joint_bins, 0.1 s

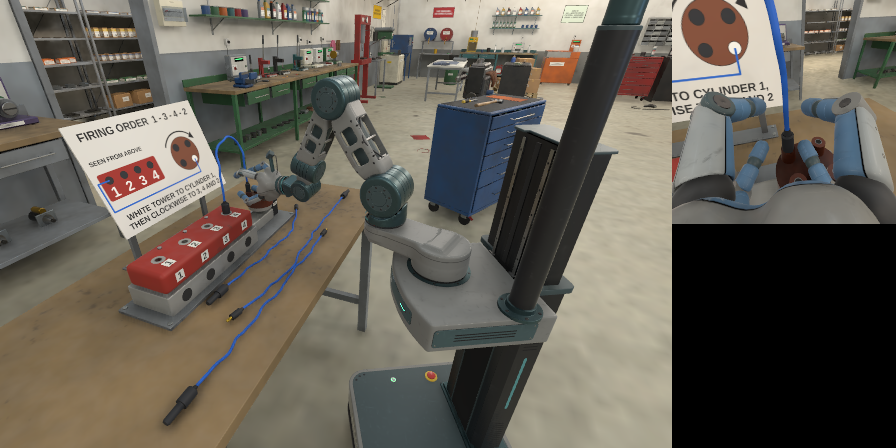R joints 45 -10 27 137 9 -65 147, 584 -441 172, 76 -63 -16, -52 -44 -73, 66, tips 0 -44 157, 42 0 157, 0 41 156, -44 0 157. Torso joints 574. Base. Camera 394 671 617, -9 -87 -49, -99 10 0

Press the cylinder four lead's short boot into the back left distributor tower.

139 116 118 128 120 145 120 120 128 128 128 128 128 128 128 128 128 128 128 128 128 128 128 128
